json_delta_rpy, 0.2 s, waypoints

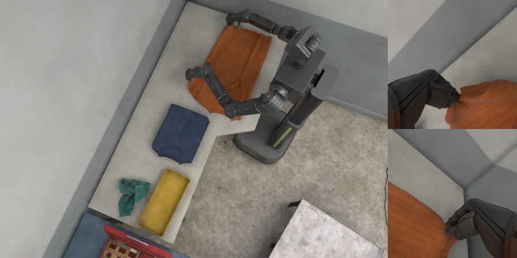R 622 -341 852, 10 -1 -99, 99 -3 10, 0, tips 12 31 105, 18 41 105, 5 44 106, -11 38 103, -24 40 92. L 631 159 880, 11 2 -99, -97 -22 -11, 0, tips 12 -34 105, 18 -43 106, 4 -42 106, -11 -38 102, -23 -40 92. Base. Camera 67 918 2825, 17 -22 -96, -85 -53 -3

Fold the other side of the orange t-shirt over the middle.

{"right": {"position": {"x": -11.6, "y": -1.7, "z": 11.1}, "rotation": {"roll": 0.1, "pitch": -3.0, "yaw": 0.0}, "thumb": {"thumb_x": 6.6, "thumb_y": 42.4, "thumb_z": -27.4}, "index": {"index_x": -3.0, "index_y": -24.3, "index_z": -14.1}, "middle": {"middle_x": -0.9, "middle_y": -13.3, "middle_z": -7.8}, "ring": {"ring_x": 0.1, "ring_y": 0.7, "ring_z": -0.9}, "little": {"little_x": 0.1, "little_y": 0.0, "little_z": 0.0}}, "left": {"position": {"x": -21.9, "y": -3.2, "z": 26.5}, "rotation": {"roll": 0.6, "pitch": -3.1, "yaw": -1.0}, "thumb": {"thumb_x": 7.4, "thumb_y": -41.7, "thumb_z": -28.2}, "index": {"index_x": -2.8, "index_y": 24.7, "index_z": -13.9}, "middle": {"middle_x": 0.4, "middle_y": 13.1, "middle_z": -7.9}, "ring": {"ring_x": 0.0, "ring_y": 0.1, "ring_z": 0.0}, "little": {"little_x": 0.1, "little_y": 0.0, "little_z": 0.0}}}
